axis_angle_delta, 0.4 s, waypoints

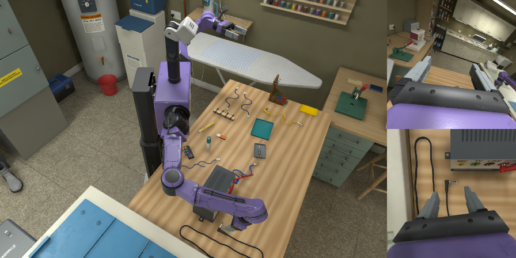R 320 -609 115, -34 20 -92, 34 94 7, 60. L 392 244 526, 83 -55 -10, -52 -83 19, 94. Base. Camera 165 -1108 1267, -1 67 -74, 100 2 0

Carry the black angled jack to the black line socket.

right position: -1.4 -1.5 -4.7; rotation: -0.24 0.43 -0.87 11.6
left position: 0.0 0.0 0.0
